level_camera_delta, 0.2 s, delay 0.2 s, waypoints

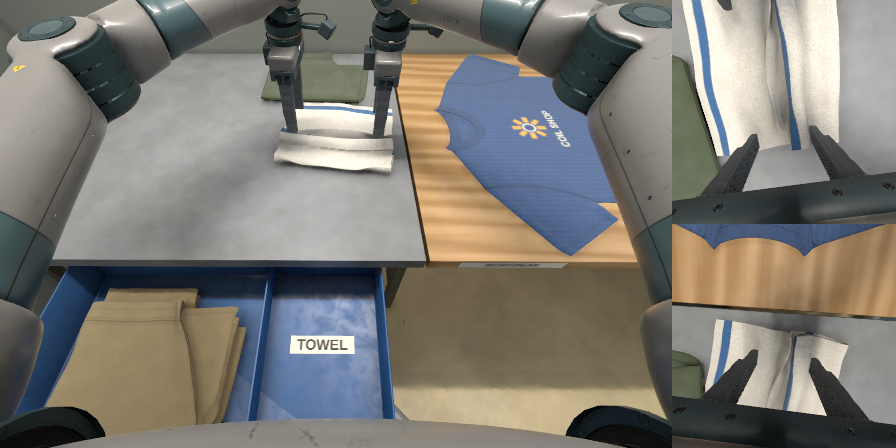R 99 444 611, 0 100 0, -8 0 -100, 81. L -96 444 628, 0 100 0, -9 0 -100, 80. Base. Head 0 54. Camera 1290, 0 82 58, 100 0 0

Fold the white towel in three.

R500520435500499500491 L495520445500500500492 B500500500
